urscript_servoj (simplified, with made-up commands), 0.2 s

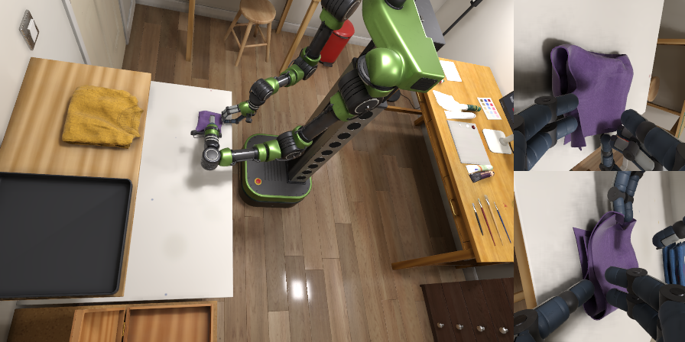R joints -43 -6 113 0 -89 36, 461 61 835, 79 21 -58, 60 -6 80, 10, tips 0 -13 144, 12 14 145, -12 13 146. L joints 14 14 79 88 -106 90, 533 121 856, 0 -73 -68, -4 -68 73, 40, tips 0 29 146, 12 -28 147, -12 -28 146. Torso joints 593. Base. Camera 644 854 2041, -24 -40 -89, -97 3 25
right: servoj([-0.7543, -0.1077, 1.9701, -0.0069, -1.5600, 0.6362])
right: rq_move(235)
right: set_thumb([0.000, -0.013, 0.144])
right: set_index([0.012, 0.014, 0.145])
right: set_middle([-0.012, 0.013, 0.146])
left: servoj([0.2405, 0.2362, 1.3807, 1.5289, -1.8424, 1.5715])
left: rq_move(175)
left: set_thumb([0.000, 0.029, 0.146])
left: set_index([0.012, -0.028, 0.147])
left: set_middle([-0.012, -0.028, 0.146])
set_torso([0.593])
set_base([0.000, 0.000, 0.0000])

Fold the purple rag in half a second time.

right: servoj([-0.7890, -0.0903, 1.9510, -0.0164, -1.5587, 0.6683])
right: rq_move(232)
right: set_thumb([0.000, -0.016, 0.145])
right: set_index([0.012, 0.016, 0.146])
right: set_middle([-0.012, 0.015, 0.147])
left: servoj([0.2402, 0.2350, 1.3830, 1.5292, -1.8421, 1.5728])
left: rq_move(174)
left: set_middle([-0.012, -0.027, 0.146])
set_base([0.000, 0.000, -0.0002])
